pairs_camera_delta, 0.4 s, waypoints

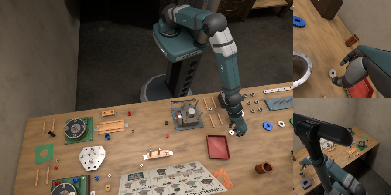R 494 186 996, 2 50 86, 49 75 -45, 24, tips 15 19 124, 15 74 126, 6 43 75. Base. Camera 1014, -1 -49 -87

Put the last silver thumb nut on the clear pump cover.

position x=+1 y=+18 z=+31 rotation rx=-0.2 ry=+0.1 rz=+0.0 grip=-1 thumb thumb_x=+1 thumb_y=+0 thumb_z=+0 index index_x=+0 index_y=+0 index_z=+0 middle middle_x=+0 middle_y=+0 middle_z=+0 | base forward=+0 left=+0 turn_left=+0.0
